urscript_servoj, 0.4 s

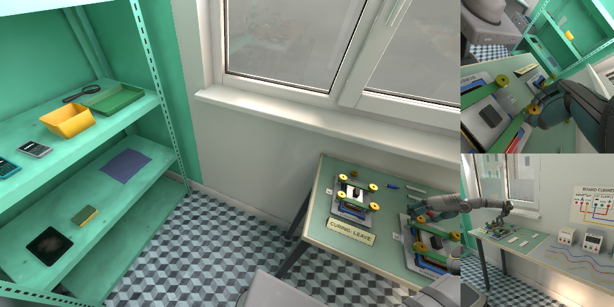R joints 37 50 7 50 24 104 -128, 476 -194 76, 0 0 -100, -13 99 0, 19, tips 13 23 105, 18 55 105, 3 54 105. Torso joints 441. Base. Head 26 45. Camera 12 194 593, 63 31 -71, 44 -90 0
servoj([0.6465, 0.8755, 0.1161, 0.8652, 0.4114, 1.8200, -2.2382])
rq_move(194)
set_thumb([0.013, 0.023, 0.105])
set_index([0.018, 0.055, 0.105])
set_middle([0.003, 0.054, 0.105])
set_torso([0.441])
set_base([0.000, 0.000, 0.0000])
set_head([0.4587, 0.7940])

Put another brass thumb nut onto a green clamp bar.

servoj([0.6474, 0.8781, 0.1157, 0.8845, 0.4089, 1.8004, -2.2485])
rq_move(242)
set_thumb([0.013, 0.031, 0.102])
set_index([0.017, 0.051, 0.104])
set_middle([0.004, 0.050, 0.104])
set_head([0.4568, 0.7938])
